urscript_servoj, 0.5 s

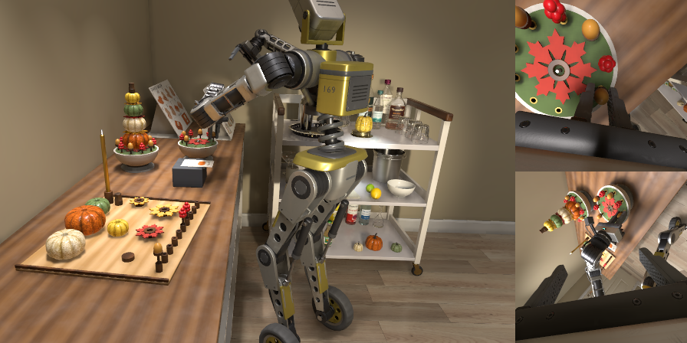R joints 87 26 -57 53 -65 96 -134, 557 -97 395, -12 75 -65, -26 -65 -71, 110. L joints 53 21 -58 84 47 -92 37, 517 94 107, 18 -5 -98, -22 -97 0, 21. Torso joints 438. Base. Camera -742 1089 520, 66 -67 -34, -71 -71 4
servoj([1.5129, 0.4457, -0.9934, 0.9204, -1.1271, 1.6688, -2.3305]) # right
rq_move(0) # right
servoj([0.9240, 0.3600, -1.0072, 1.4735, 0.8192, -1.6084, 0.6375]) # left
rq_move(207) # left
set_torso([0.438])
set_base([0.000, 0.000, 0.0000])

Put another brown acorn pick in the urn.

servoj([0.9208, 0.3596, -1.0088, 1.4718, 0.8167, -1.6036, 0.6364]) # left
rq_move(172) # left
set_base([0.000, 0.000, -0.0001])
